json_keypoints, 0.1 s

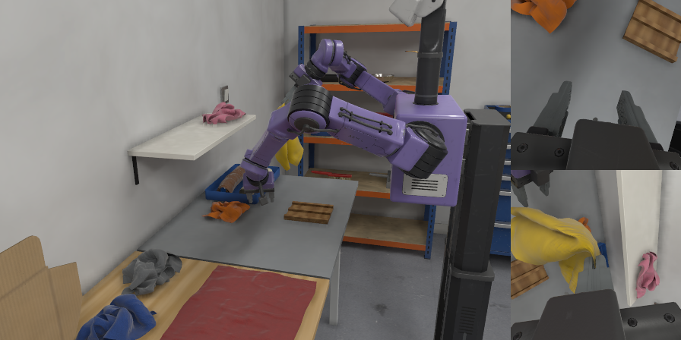R 471 -76 479, 67 -1 -74, 74 -1 67, 2. L 535 23 175, 11 -61 -79, -97 -24 4, 60. Base. Camera 148 1323 732, 28 -90 -32, -96 -29 -3
{"right": {"points": [390.4, -75.4, 568.6, 462.5, -76.0, 472.0, 479.1, -76.2, 487.0]}, "left": {"points": [521.7, 96.3, 269.8, 496.2, 13.8, 177.3, 574.1, 32.8, 173.7]}, "base": [0.0, 0.0, 0.000]}

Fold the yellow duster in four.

{"right": {"points": [390.3, -75.2, 568.4, 462.2, -75.9, 471.6, 479.4, -76.0, 487.1]}, "left": {"points": [499.5, 114.7, 252.8, 440.0, 29.7, 180.4, 516.9, 33.1, 157.7]}, "base": [-0.1, 0.0, 0.000]}
